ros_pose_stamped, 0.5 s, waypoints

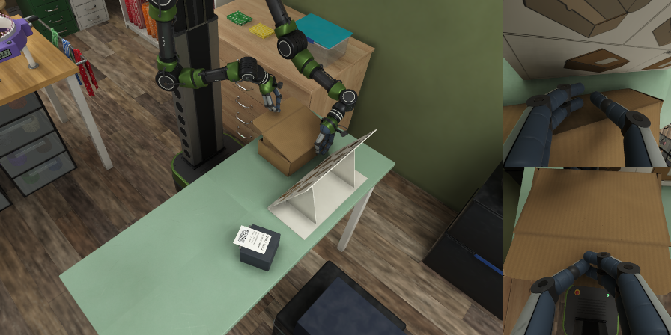R 417 40 152, 48 7 -87, 16 -99 0, 0, tips 0 -5 145, 12 4 146, -12 3 146. L 665 55 69, 11 -43 -90, -7 -90 43, 8, tips 0 13 145, 12 -12 147, -12 -12 147. Base. Camera 1198 -904 1204, -45 46 -77, 70 72 2
right_pose: {position: {x: 0.4167, y: 0.0396, z: 0.1520}, orientation: {x: -0.965, y: -0.078, z: -0.251, w: 0.018}}
right_gripper: {position: 0.0000}
right_thumb: {thumb_x: 0.0000, thumb_y: -0.0051, thumb_z: 0.1447}
right_index: {index_x: 0.0115, index_y: 0.0039, index_z: 0.1461}
right_middle: {middle_x: -0.0115, middle_y: 0.0027, middle_z: 0.1461}
left_pose: {position: {x: 0.6645, y: 0.0550, z: 0.0687}, orientation: {x: 0.973, y: -0.022, z: 0.060, w: 0.220}}
left_gripper: {position: 0.0079}
left_thumb: {thumb_x: 0.0000, thumb_y: 0.0129, thumb_z: 0.1453}
left_index: {index_x: 0.0115, index_y: -0.0123, index_z: 0.1471}
left_middle: {middle_x: -0.0115, middle_y: -0.0120, middle_z: 0.1467}
base: {forward: 0.0000, left: 0.0000, turn_left: 0.000}

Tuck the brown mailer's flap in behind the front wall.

right_pose: {position: {x: 0.4125, y: 0.0395, z: 0.1223}, orientation: {x: -0.958, y: -0.089, z: -0.270, w: 0.022}}
right_thumb: {thumb_x: 0.0000, thumb_y: -0.0042, thumb_z: 0.1443}
right_index: {index_x: 0.0115, index_y: 0.0029, index_z: 0.1451}
right_middle: {middle_x: -0.0115, middle_y: 0.0014, middle_z: 0.1456}
left_pose: {position: {x: 0.6646, y: 0.0548, z: 0.0687}, orientation: {x: 0.973, y: -0.022, z: 0.060, w: 0.220}}
left_gripper: {position: 0.0076}
left_thumb: {thumb_x: 0.0000, thumb_y: 0.0133, thumb_z: 0.1452}
left_index: {index_x: 0.0115, index_y: -0.0121, index_z: 0.1472}
left_middle: {middle_x: -0.0115, middle_y: -0.0118, middle_z: 0.1467}
base: {forward: 0.0000, left: -0.0002, turn_left: 0.000}
